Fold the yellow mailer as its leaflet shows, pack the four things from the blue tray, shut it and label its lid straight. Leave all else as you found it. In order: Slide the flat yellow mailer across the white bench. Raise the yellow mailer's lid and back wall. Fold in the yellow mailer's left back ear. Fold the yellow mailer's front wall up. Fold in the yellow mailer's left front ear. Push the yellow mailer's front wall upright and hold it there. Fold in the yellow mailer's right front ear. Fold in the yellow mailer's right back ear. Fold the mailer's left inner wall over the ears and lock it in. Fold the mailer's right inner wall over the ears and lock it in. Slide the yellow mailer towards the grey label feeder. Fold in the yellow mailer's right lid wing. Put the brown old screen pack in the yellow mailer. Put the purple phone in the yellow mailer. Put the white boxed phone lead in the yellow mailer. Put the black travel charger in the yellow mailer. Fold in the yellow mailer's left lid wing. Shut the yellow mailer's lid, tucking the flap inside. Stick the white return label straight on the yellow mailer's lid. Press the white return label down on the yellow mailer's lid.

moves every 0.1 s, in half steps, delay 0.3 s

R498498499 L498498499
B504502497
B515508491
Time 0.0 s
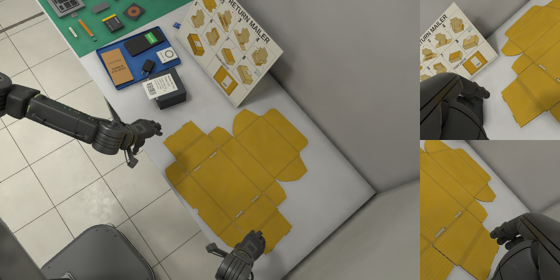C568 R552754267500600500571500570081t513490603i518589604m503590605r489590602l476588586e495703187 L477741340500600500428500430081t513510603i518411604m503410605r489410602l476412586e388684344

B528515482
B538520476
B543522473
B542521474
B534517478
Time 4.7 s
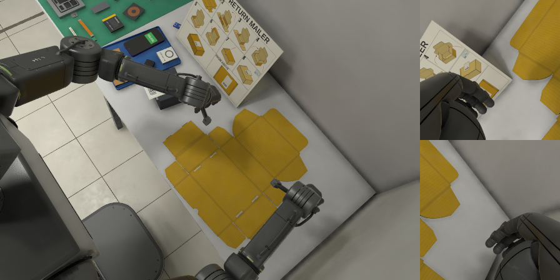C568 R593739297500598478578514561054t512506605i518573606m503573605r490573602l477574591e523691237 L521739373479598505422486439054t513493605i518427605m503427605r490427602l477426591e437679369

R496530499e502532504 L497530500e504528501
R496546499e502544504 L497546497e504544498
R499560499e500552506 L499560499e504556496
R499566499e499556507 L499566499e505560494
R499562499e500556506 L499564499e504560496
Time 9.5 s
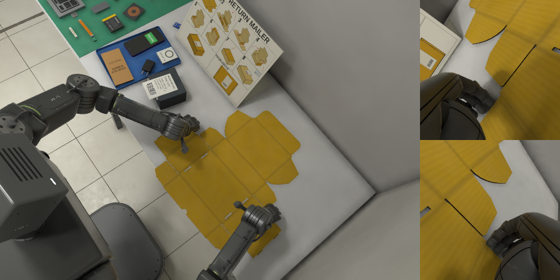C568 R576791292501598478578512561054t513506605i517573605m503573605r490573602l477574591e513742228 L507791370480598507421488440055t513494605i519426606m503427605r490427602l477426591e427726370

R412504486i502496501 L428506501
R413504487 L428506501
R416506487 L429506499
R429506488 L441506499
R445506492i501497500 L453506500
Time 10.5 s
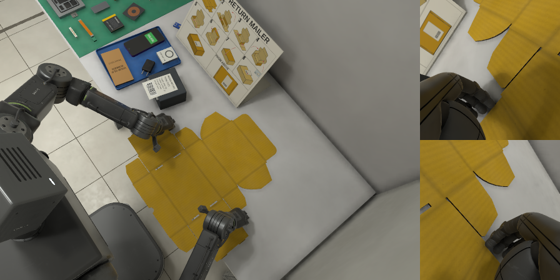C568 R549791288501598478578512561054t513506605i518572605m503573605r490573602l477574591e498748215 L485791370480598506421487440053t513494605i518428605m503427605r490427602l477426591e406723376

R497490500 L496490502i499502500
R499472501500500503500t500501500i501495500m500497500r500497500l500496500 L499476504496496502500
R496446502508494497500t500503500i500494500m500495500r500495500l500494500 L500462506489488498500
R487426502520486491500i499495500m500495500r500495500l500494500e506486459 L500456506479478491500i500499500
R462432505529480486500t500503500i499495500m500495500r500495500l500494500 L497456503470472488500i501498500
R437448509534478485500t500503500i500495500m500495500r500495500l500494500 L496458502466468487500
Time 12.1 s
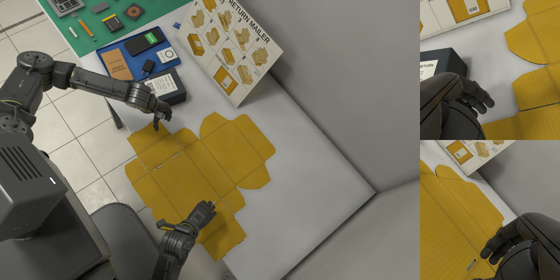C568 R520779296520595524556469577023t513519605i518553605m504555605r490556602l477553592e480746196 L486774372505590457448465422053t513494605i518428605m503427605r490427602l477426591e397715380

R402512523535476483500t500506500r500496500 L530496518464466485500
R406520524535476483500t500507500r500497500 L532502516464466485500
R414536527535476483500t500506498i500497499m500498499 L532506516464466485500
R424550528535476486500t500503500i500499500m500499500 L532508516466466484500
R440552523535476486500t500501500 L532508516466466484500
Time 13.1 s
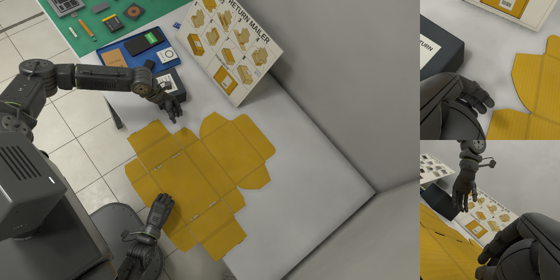C568 R488789307524567571521426563002t513532605i518546605m504546606r490547602l477549592e447745200 L500772378550554432475434429053t513494605i518428605m503427605r490427602l477426591e398721377

R497518497 L530508512466464484500
R499518499t500497500 L532510513466464484500
R499514499t500496501 L532510513464466485500e516522483
Rt500495501 L533510512464466485500
L531510510464466485500
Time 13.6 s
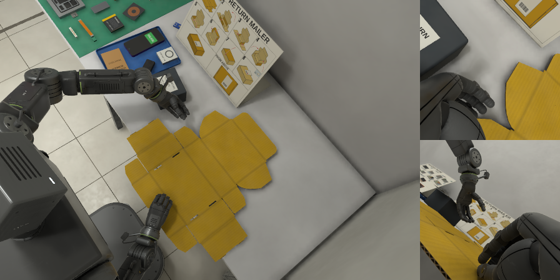C568 R487793307523564573519424561000t513535604i518547605m504547606r490547602l477549592e447746202 L506773381568533435482421441053t513494605i518428605m503427605r490427602l477426591e400725374

Rt500495502 L531508510466466484500
Rt500494502 L531508510466466484500
L531508510466466487500
L527508506466466487500
Rt500495501 L521506504466466487500
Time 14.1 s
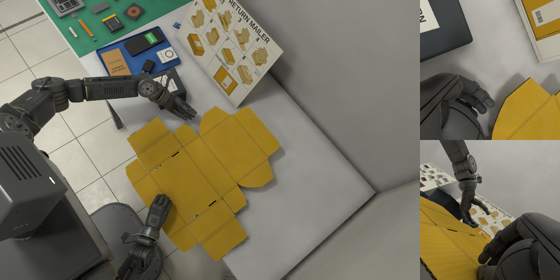C568 R487794308523564573519424562001t513534604i518547605m504547606r490547602l477549592e447747203 L513775384584510447485410459053t513494605i518428605m503427605r490427602l477426591e404730370

L513504501476474491500
L506502500486486495500
hold
L501498499499498499500
hold
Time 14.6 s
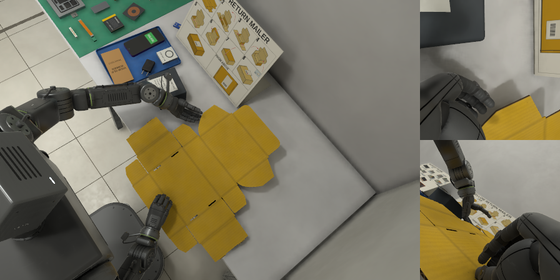C568 R487794307523565573519424562003t513531605i518547605m504547606r490547602l477549592e447747203 L518776386594493466484404476053t513494605i518428605m503427605r490427602l477426591e407735365

hold
L511516491497500503500
L526532486495500506500
Rt500497500 L547530479
L563516474
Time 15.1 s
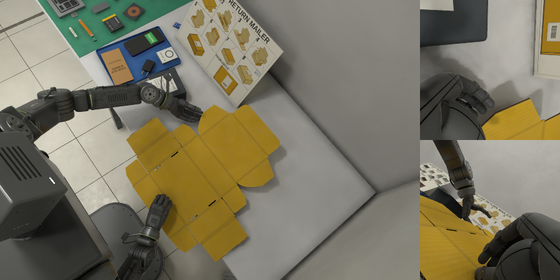C568 R487794307523565573519424562004t513531605i518547605m504547606r490547602l477549592e447747203 L519776386594492467484404477053t513494605i518428605m503427605r490427602l477426591e408736364

L573502472
Rt499498501 L573496472t500498500i500502500m500503500r500502500l500502500
R497492500 L553492479506500497500t500496500i500503500m500501500
R497480506 L528490485508500494500t500499500m500502500r500502500l500503500
R500454533501498499500 L508490491510500490500t500497500i500502500r500503500
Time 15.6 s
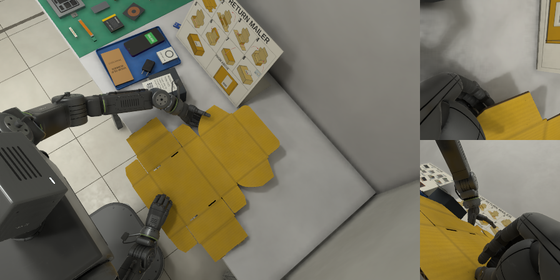C568 R487794307523565573519424562003t513531604i518547605m504547606r490547602l477549592e447747203 L529780382594493467486403479053t513493605i518428605m503427605r490427602l477426591e418737362

R503434564 L498490493512502487500t500489499i500506500m500504500r500505500l500504500
R507436595t500501500 L494490495511504486500t501479497i499512499m500507499r500506500l500505500
R512454616500500500500t500502499 L494490495511504486500t501479496i499512499
R512478627 L494488495511504486500t501485496m500504499
R512500627 L493490493511502486500t499509502i501498501m500501501r500502500l500503500
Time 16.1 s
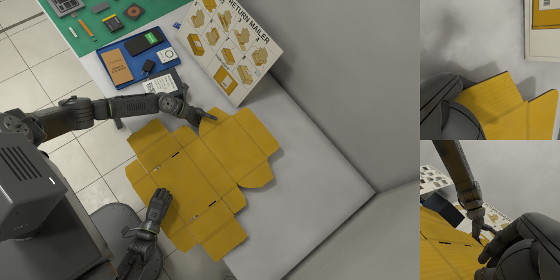C568 R488787314523564573519423562005t512529605i518547605m504547606r490547602l477549592e448747204 L534778379593490466481405474040t513485604i518434605m504431605r490432602l477431591e423737359

R507522597 L493488493514502485500m500503501r500503500
R505540559 L491490495512502487500i501496501
R501542525 L494492495510502490500
R500536508
R499528501 L498496496
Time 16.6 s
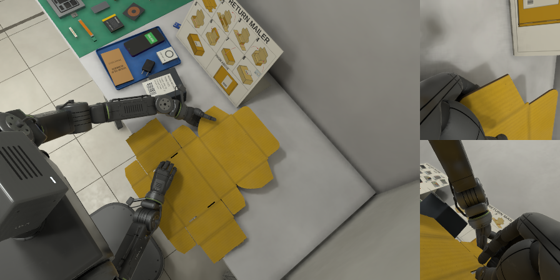C568 R490787337523564573519424562003t512531604i518547605m504547606r490547602l477549592e454753224 L533776378591484462470411467030t513481604i518438606m504438605r490438602l477436591e420740356

R499526499e507502510 L497494497503502497500t500498500i500501500m500502500r500503500l500503500
R500520500t500495502 L493484493508504491500t501495499i500505499r500507500l500506500
Rt500492503 L486470489516508483500t501489498i499508499m500503499r500506500
Rt500489504 L480460484523512478500t502481495i499512497m500505498
Rt500487505 L474456481529514475500t502478492i499514496m500506497r500504499
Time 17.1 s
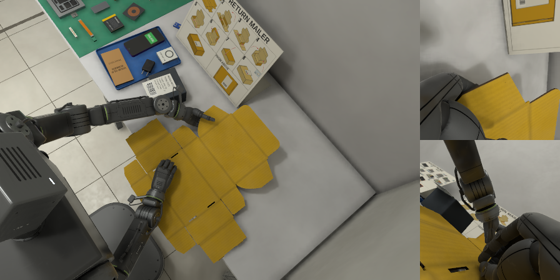C568 R490791338523564573519423561000t512539602i518547605m504547606r490547602l477549592e454753227 L532775378590482461467413464031t512481604i518437606m504439606r490440602l477438591e420741355

Rt500485505 L471454478532516472500t501487495i500510497m500504499l500501500
Rt500483505 L465454476534516469500t498515504i500499501m500499501r500498500l500499500
Rt500481505 L464454474537516469500t498521507i500496502m500498502
Rt500479505 L462456473537516469500
Rt500478505 L461458469539514471500t500506502
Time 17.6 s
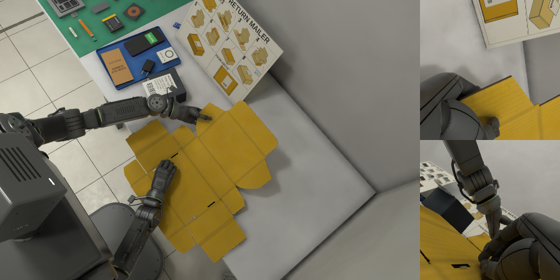C568 R490792338523564573519423561000t513540602i518548606m504547606r490547602l477549592e454753227 L528767374583476450451426454001t515460598i518446604m504445603r490446602l477443591e415744352

Rt501477505 L459462467540514472500t500501500m500501500
Rt501475504 L455464466542514470500
Rt501474504 L455466466543512472500i500502500e467512474
Rt501473504 L454470465543510472500m500502500
Rt501473504 L451476462543508475500
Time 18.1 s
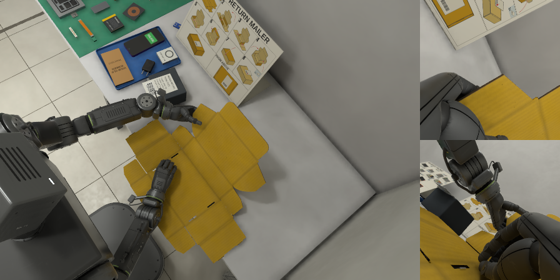C568 R490792338523564574519423561000t513538603i518548605m504547606r490547602l477549592e454753228 L519759368572477434432454442025t513479605i518441606m504442605r490442602l477441591e408748345

R500512497t501472504 L451478459543508475500i500502499
Rt501471504 L449480458543506475500i500502499
Rt501471503 L449486458544506473500i500502499m500502499
Rt501470503 L449492458546504475500
Rt500469503 L446496458546502475500
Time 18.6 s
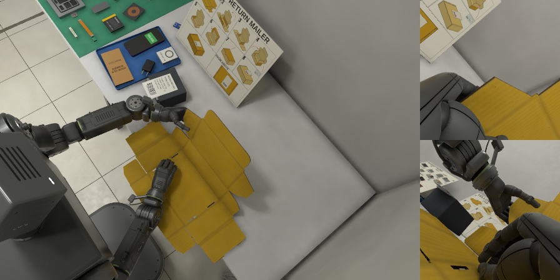C568 R490791339523564574519423561000t513536603i518547605m504547606r490547602l477549592e455753228 L510754361565485425424482438024t513479604i518443606m503443606r490443602l477441591e402750341

L446498458545500476500
Rt500470504 L445504456543500475500
L448510456543498475500
Rt500469503 L448514456544496473500
Rt500469503 L448518456544496473500e468502453
